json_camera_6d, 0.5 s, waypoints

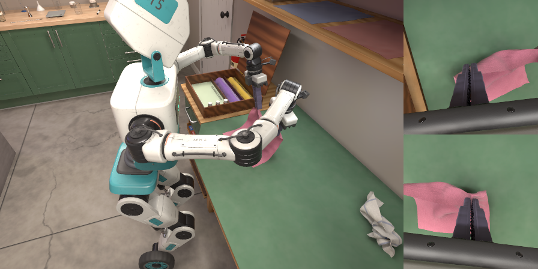R 317 -8 1039, 7 55 83, 29 78 -55, 3. L 272 -136 1162, 21 83 51, 28 45 -85, 3. Base. Camera 812, -1 -75 -66
{"right": {"position": [0.317, -0.008, 1.039], "rotation": [0.953, -0.281, 0.110, 0.294, 0.784, -0.547], "gripper": 0.003}, "left": {"position": [0.272, -0.136, 1.162], "rotation": [0.937, -0.321, 0.134, 0.275, 0.448, -0.851], "gripper": 0.003}, "base": [0.000, 0.000, 0.000]}

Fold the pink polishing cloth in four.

{"right": {"position": [0.328, -0.005, 1.046], "rotation": [0.951, -0.295, 0.097, 0.298, 0.781, -0.548], "gripper": 0.006}, "left": {"position": [0.283, -0.132, 1.170], "rotation": [0.935, -0.330, 0.127, 0.273, 0.446, -0.852], "gripper": 0.006}, "base": [0.000, 0.000, 0.000]}
